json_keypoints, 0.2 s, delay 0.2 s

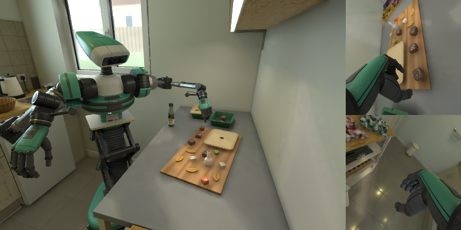R 520 -349 177, 0 -1 -100, 78 -63 0, 40, tips 15 19 124, 21 74 125, 4 74 126, -12 75 122, -27 77 109. L 343 528 87, 14 16 -98, -81 59 -2, 32, tips 15 -15 124, 15 -79 126, 7 -44 74, -10 -41 66, -22 -39 59. Base. Camera 1139 -245 540, -78 51 -36, 55 84 0
{"right": {"points": [520.3, -348.1, 296.8, 497.3, -330.0, 176.7, 543.5, -367.5, 176.9], "thumb": [15.2, 19.5, 124.2], "index": [21.0, 73.9, 125.2], "middle": [4.2, 74.2, 125.7], "ring": [-12.4, 74.9, 121.5], "little": [-27.3, 77.3, 109.3]}, "left": {"points": [326.1, 508.3, 203.8, 322.2, 543.4, 86.2, 364.1, 512.8, 87.2], "thumb": [14.7, -14.7, 124.2], "index": [15.1, -79.4, 125.5], "middle": [6.6, -43.7, 74.5], "ring": [-10.2, -40.5, 66.0], "little": [-21.5, -39.5, 59.0]}, "base": [0.0, 0.0, 0.000]}

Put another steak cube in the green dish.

{"right": {"points": [520.1, -348.3, 296.9, 497.0, -330.1, 176.7, 543.5, -367.8, 177.0], "thumb": [14.7, 18.8, 124.4], "index": [20.9, 74.3, 126.0], "middle": [4.2, 74.1, 125.7], "ring": [-12.4, 75.2, 121.5], "little": [-27.6, 77.3, 109.3]}, "left": {"points": [315.1, 481.6, 201.1, 323.1, 524.7, 86.4, 358.9, 486.6, 86.4], "thumb": [14.8, -14.9, 125.0], "index": [15.1, -79.6, 125.6], "middle": [6.5, -43.7, 74.5], "ring": [-10.2, -40.6, 66.2], "little": [-20.8, -39.9, 58.3]}, "base": [0.0, 0.0, -0.001]}
